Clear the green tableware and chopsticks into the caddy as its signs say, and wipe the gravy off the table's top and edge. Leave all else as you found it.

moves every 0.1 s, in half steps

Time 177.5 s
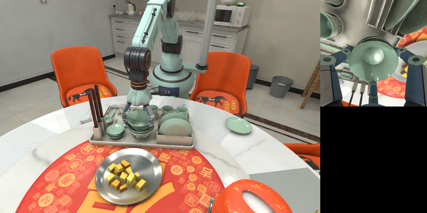C532 R483607395500600500476500403094t500441646i546527647m454527647e503509472

Rt500497500i503502500m497501500
Rt500495500i504503500m496502500
Rt500483499i517509499m483510499
Rt500478499i525514498m475515498
Rt500487500i522512498m478513498
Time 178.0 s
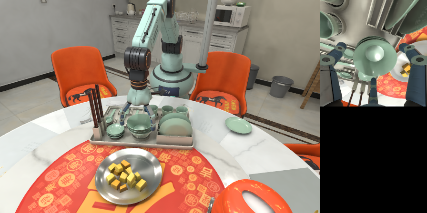C532 R483607395500600500476500403132t500423646i562536647m437536647e503509472

Rt500496501i510505500m491505500
Rt500498500i500500501m500500501
Rt500499500
hold
Rm501499500
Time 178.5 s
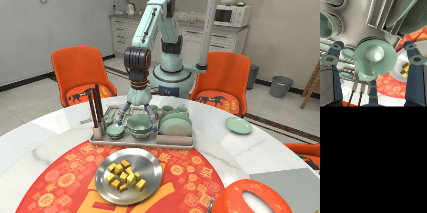C532 R483607395500600500476500403142t500418646i571541647m428541647e503509472

R500498500
hold
R500498500
R500498500
R500496500
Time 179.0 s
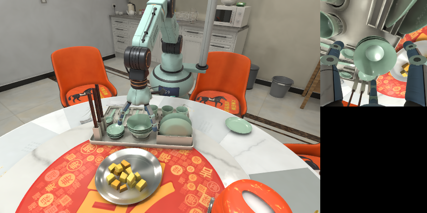C532 R483606395500600500476500403142t500418646i571541647m429541647e503509473

hold
R500498500
R500494500
R500476500
R502456500
